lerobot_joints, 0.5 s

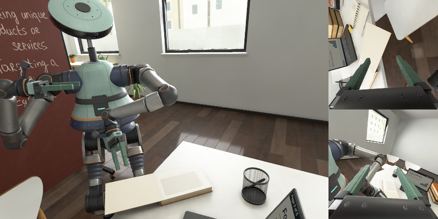R joints 37 30 -3 130 -73 72 -23, 334 -55 1169, 6 100 -7, 99 -5 13, 80. L joints 82 18 -112 124 -146 97 54, 402 69 823, 65 12 -75, -63 -48 -62, 78. Torso joints 300. Camera 1091 130 1331, -91 18 -38, 23 97 -7
{"right_j1.pos": 37.3, "right_j2.pos": 29.7, "right_j3.pos": -3.4, "right_j4.pos": 129.8, "right_j5.pos": -72.7, "right_j6.pos": 72.0, "right_j7.pos": -23.5, "right_grip.pos": 100, "left_j1.pos": 81.8, "left_j2.pos": 17.7, "left_j3.pos": -112.2, "left_j4.pos": 123.8, "left_j5.pos": -145.7, "left_j6.pos": 97.0, "left_j7.pos": 54.4, "left_grip.pos": 97, "t1.pos": 299.9}

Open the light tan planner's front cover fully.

{"right_j1.pos": 37.3, "right_j2.pos": 29.7, "right_j3.pos": -3.3, "right_j4.pos": 129.8, "right_j5.pos": -72.7, "right_j6.pos": 72.0, "right_j7.pos": -23.4, "right_grip.pos": 100, "left_j1.pos": 87.9, "left_j2.pos": 15.8, "left_j3.pos": -112.7, "left_j4.pos": 128.5, "left_j5.pos": -139.0, "left_j6.pos": 98.9, "left_j7.pos": 59.0, "left_grip.pos": 100, "t1.pos": 299.7}
